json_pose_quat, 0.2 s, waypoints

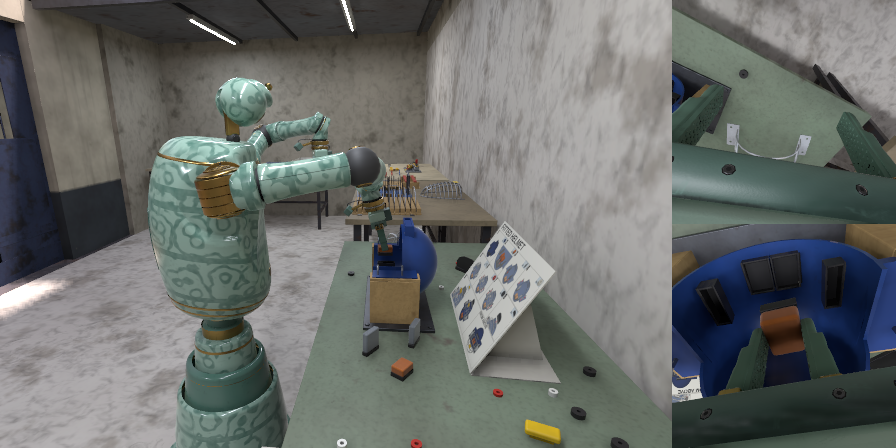R 516 19 951, 24 -5 -97, 20 98 0, 33. L 354 338 1116, 0 0 -100, 0 100 0, 110. Base. Camera 195 -1097 1327, 14 96 -26, 99 -15 -2
{"right": {"position": [0.516, 0.019, 0.951], "rotation": [0.125, 0.097, 0.987, -0.013], "gripper": 0.033}, "left": {"position": [0.354, 0.338, 1.116], "rotation": [0.000, 0.001, -1.000, 0.000], "gripper": 0.110}, "base": [0.000, 0.000, 0.000]}

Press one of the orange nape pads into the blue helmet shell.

{"right": {"position": [0.521, 0.030, 0.859], "rotation": [0.128, 0.129, 0.983, -0.015], "gripper": 0.000}, "left": {"position": [0.354, 0.338, 1.115]}, "base": [-0.001, 0.000, 0.000]}
